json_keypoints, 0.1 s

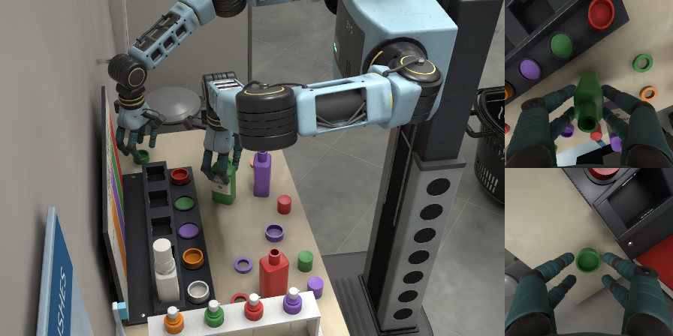R 585 -130 842, 1 0 -100, 59 80 1, 39, tips 19 -28 131, 19 27 131, -19 27 131, -19 -27 131. L 389 43 892, 0 0 -100, -49 -87 -1, 30, tips 19 23 130, 19 -24 131, -19 -24 130, -19 23 131. Base. Camera 460 1059 1789, -10 -75 -66, -99 13 0
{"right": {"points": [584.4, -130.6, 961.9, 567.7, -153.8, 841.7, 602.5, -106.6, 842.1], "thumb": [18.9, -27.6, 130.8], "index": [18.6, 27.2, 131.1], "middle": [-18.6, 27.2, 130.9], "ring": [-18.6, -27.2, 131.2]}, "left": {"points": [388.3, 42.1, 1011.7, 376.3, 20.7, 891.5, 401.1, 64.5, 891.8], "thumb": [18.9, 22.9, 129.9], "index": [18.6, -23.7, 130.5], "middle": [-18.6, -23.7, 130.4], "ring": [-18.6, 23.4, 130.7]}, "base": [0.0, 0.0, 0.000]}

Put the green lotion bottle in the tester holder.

{"right": {"points": [584.2, -130.7, 962.1, 567.6, -153.9, 842.0, 602.3, -106.9, 842.3], "thumb": [18.9, -27.7, 130.8], "index": [18.6, 26.6, 131.4], "middle": [-18.6, 26.7, 131.2], "ring": [-18.6, -26.7, 131.5]}, "left": {"points": [389.6, 43.0, 1024.2, 381.6, 27.9, 904.1, 398.2, 59.1, 904.2], "thumb": [18.7, 5.6, 123.7], "index": [18.6, 4.2, 118.9], "middle": [-18.6, 3.9, 119.5], "ring": [-18.6, -5.0, 119.0]}}
